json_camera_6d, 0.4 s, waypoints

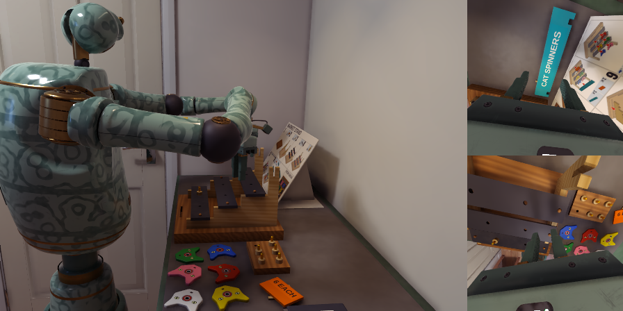R 15 56 1049, -2 97 24, 52 22 -83, 24. L 38 -7 1482, -2 97 24, 99 -1 15, 63. Base. Camera 504, 2 -97 -24
{"right": {"position": [0.015, 0.056, 1.049], "rotation": [0.855, -0.109, 0.508, 0.519, 0.218, -0.827], "gripper": 0.024}, "left": {"position": [0.038, -0.007, 1.482], "rotation": [-0.149, -0.243, 0.959, 0.989, -0.015, 0.150], "gripper": 0.063}, "base": [0.000, 0.000, 0.000]}

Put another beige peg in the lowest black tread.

{"right": {"position": [0.088, 0.087, 0.972], "rotation": [0.980, -0.033, 0.195, 0.197, 0.238, -0.951], "gripper": 0.024}, "left": {"position": [0.039, -0.007, 1.481], "rotation": [-0.149, -0.243, 0.958, 0.989, -0.014, 0.150], "gripper": 0.063}, "base": [0.000, 0.000, 0.000]}
